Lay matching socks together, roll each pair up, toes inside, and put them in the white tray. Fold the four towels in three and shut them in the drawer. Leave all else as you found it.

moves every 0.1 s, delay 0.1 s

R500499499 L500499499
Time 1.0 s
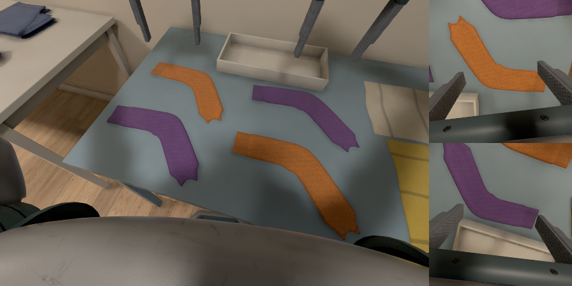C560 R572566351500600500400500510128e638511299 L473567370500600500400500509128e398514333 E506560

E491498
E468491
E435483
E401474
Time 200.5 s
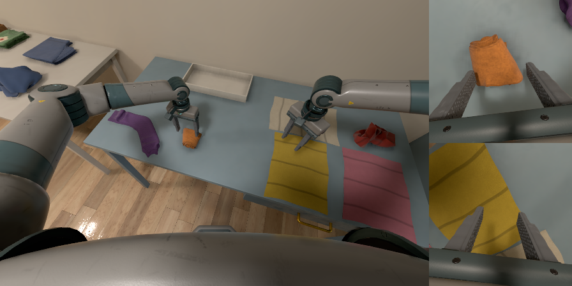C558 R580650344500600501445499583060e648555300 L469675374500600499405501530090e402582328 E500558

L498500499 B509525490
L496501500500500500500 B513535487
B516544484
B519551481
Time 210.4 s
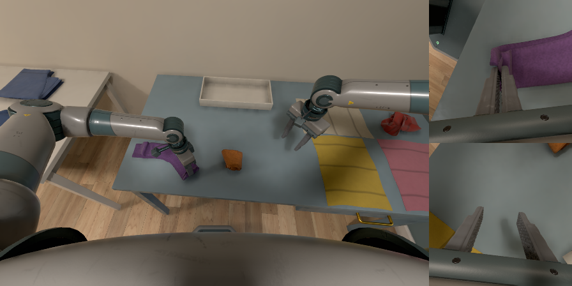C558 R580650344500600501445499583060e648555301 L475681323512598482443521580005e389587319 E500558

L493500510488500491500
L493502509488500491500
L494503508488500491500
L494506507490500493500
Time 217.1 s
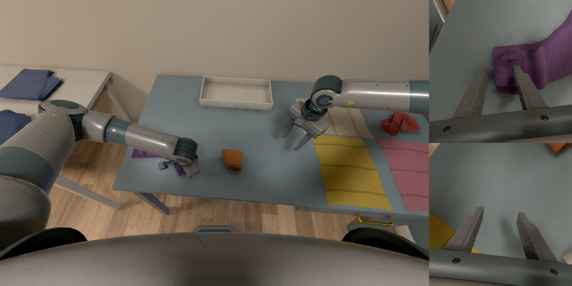C558 R580650344500600501445499583060e648555301 L470687329487598517443479580045e399591323 E500558

hold
L499499499500500500492
L499499501501500500500
L498500502502500500494
L497500503503500501500
L497500503503500501494
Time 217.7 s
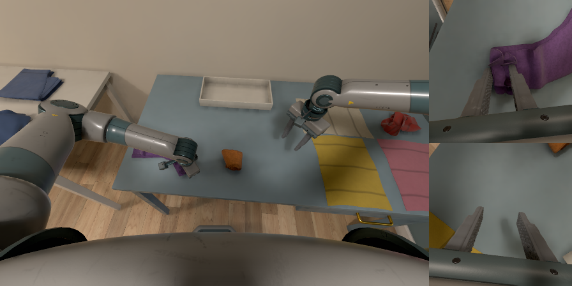C558 R580650344500600501445499583060e648555301 L470687330487598517443478580030e399591323 E500558

L497500504503500501500
L497500504503501501493
L497501504
L497501504502500501493
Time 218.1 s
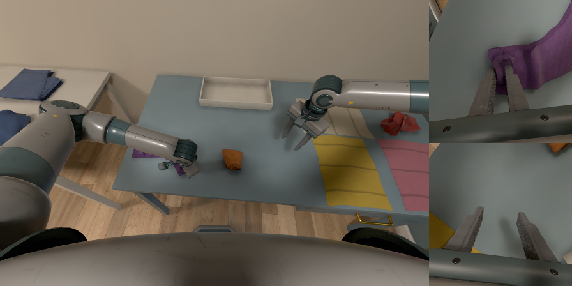C558 R580650344500600501445499583060e648555301 L469687331486597521444475579018e400592323 E500558

L496501503
L496500503501500501489
hold
hold
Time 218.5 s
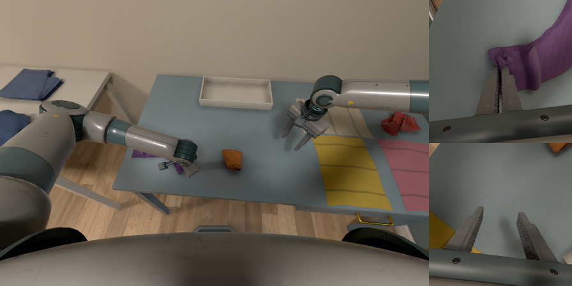C558 R580650344500600501445499583060e648555301 L468688333485596522444473578005e400592323 E500558

hold
L499501500
hold
L499501499
hold
hold
hold
L499501499
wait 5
L500499497499500499500
L502498495497500498500
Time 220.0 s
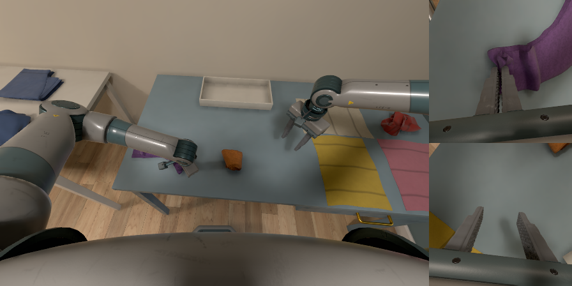C558 R580650344500600501445499583060e648555301 L468688333484596523445473579005e400592323 E500558

L504495492495500496500
L505492490492500495500
L504489490490499493500
L503488493488500492500
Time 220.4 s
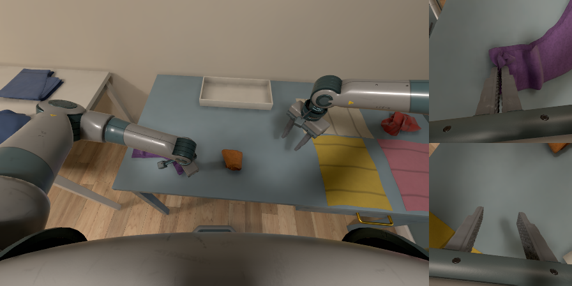C558 R580650344500600501445499583060e648555301 L469687331488598518444478580005e398591323 E500558

L501488497487500491500
L499488501487500491500
L497489504488500491500
L496489505489500492500
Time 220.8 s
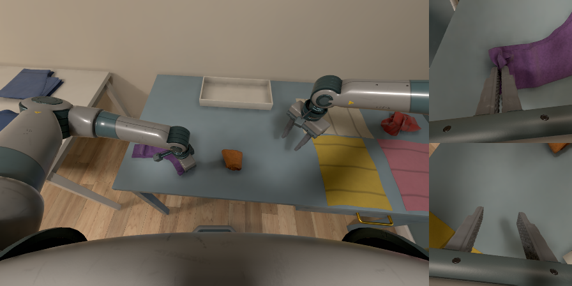C558 R580650344500600501445499583060e648555301 L470683330497600504442495581005e392586322 E500558

L496491505492500493500
L496493504494500495500
L497496502
hold
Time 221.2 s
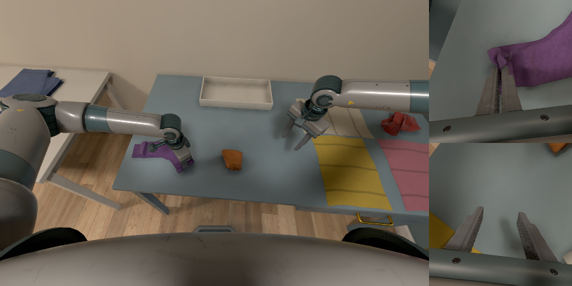C558 R580650344500600501445499583060e648555301 L469680332505600493442508581005e387583320 E500558

hold
hold
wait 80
L498499500497499498500
L497498502495499497500
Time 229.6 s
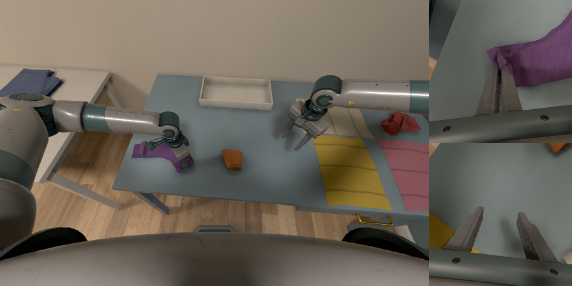C558 R580650344500600501445499583060e648555301 L468680332506600492443510581005e387582320 E500558

L496497504492498494500
L495496506489498492500
L494496507488498491500
L494497508487498491500
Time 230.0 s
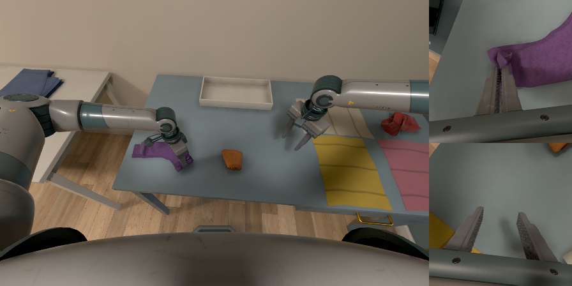C558 R580650344500600501445499583060e648555301 L467679333511598484442519579005e385582318 E500558

L494498508488497490500
L494499507488497490500
L494500507488497490500
L494502507488498490500
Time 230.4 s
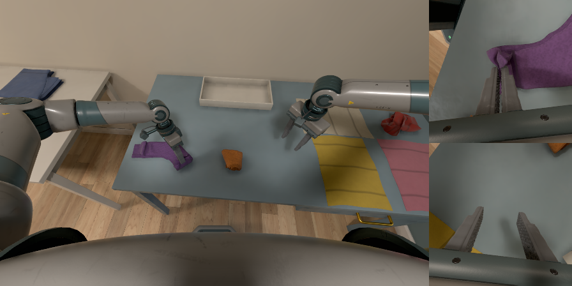C558 R580650344500600501445499583060e648555300 L465678336522593471443537573005e382583316 E500558

L494504506488498490500
L495505506489498491500
L495507505491498492500e509512501
L496508505493498494500
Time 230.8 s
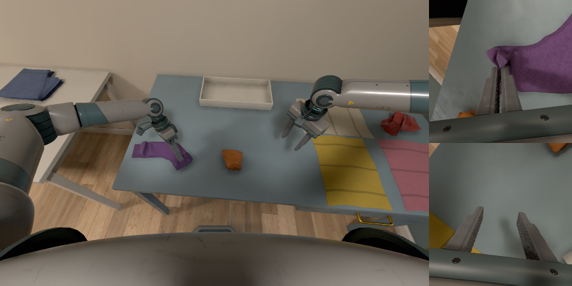C558 R580650344500600501445499583060e649555300 L463680339533585459446553566005e383587315 E500558

L497509503495498496500
L498508501496499497500
hold
hold
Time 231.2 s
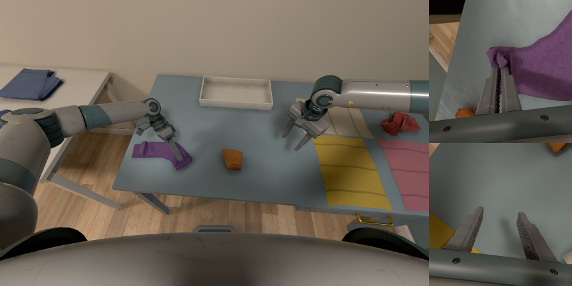C558 R580650344500600501445499583060e649555300 L463683340539579454448561560005e385590315 E500558

hold
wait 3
L499499499502500501509
L499499500504500503510
L498499501507500506504
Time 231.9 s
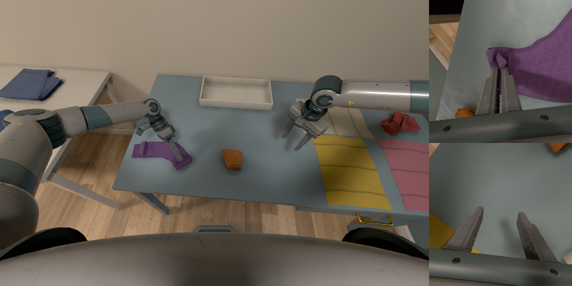C558 R581650344500600501445499583060e649555300 L462683340539579453449561560006e386591315 E500558

L497499502509499508500
L497499503511499509505
L497500503512500510514
L497500502512500510500
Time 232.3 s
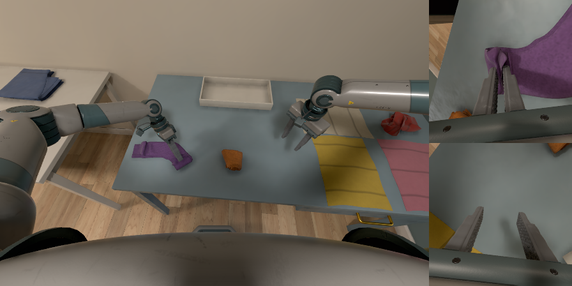C558 R580650344500600501445499583060e648555300 L462683341533586461444551565017e383587315 E500558

L497500503512500510507
L496501502512500510500
L496501504512500509508
L496501503512500510500
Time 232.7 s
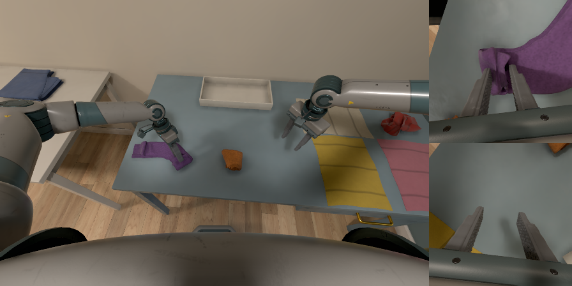C558 R580650344500600501445499583060e648555300 L460684342521595475438532572040e382583316 E500558

L496501504512500510507
L496502503512500510500e507493508
L496502504512500509504
L497503502510500508500
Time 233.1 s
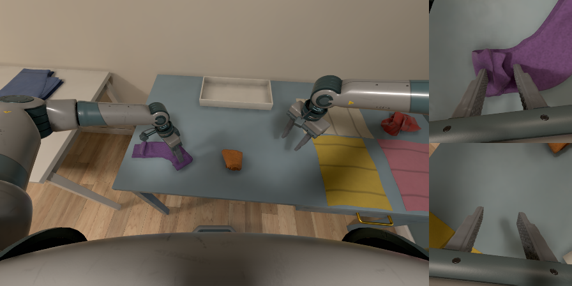C558 R580650344500600501445499583060e649555301 L459685344511599487436517575046e383581317 E500558

L497502502508500507500
hold
hold
hold
